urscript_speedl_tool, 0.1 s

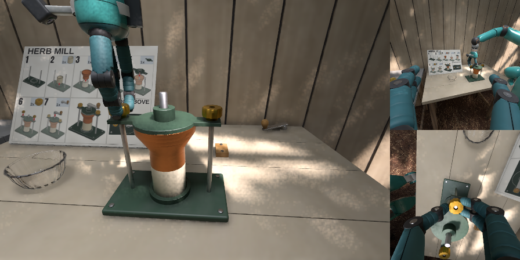R -114 64 250, 0 100 -2, -19 2 98, 18, tips 0 -19 145, 12 17 146, -12 16 146. L -456 -142 -161, 35 11 93, 94 0 -35, 126, tips 0 75 145, 12 -74 147, -12 -74 147. Base. Head -26 23. Camera 233, 0 39 92, 100 0 0

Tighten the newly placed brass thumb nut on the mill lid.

speedl(in_tool([0.006, 0.002, 0.001, -0.02, 0.00, 2.10]), a=5) # right
rq_move(248) # right
set_thumb([0.000, 0.000, 0.000]) # right
set_index([0.000, 0.000, 0.000]) # right
set_middle([0.000, 0.000, 0.000]) # right
speedl(in_tool([0.000, 0.000, 0.000, 0.00, 0.00, 0.00]), a=5) # left
rq_move(0) # left
set_thumb([0.000, 0.000, 0.000]) # left
set_index([0.000, 0.000, 0.000]) # left
set_middle([0.000, 0.000, 0.000]) # left
set_base([0.000, 0.000, 0.00])
set_head([0.00, 0.00])
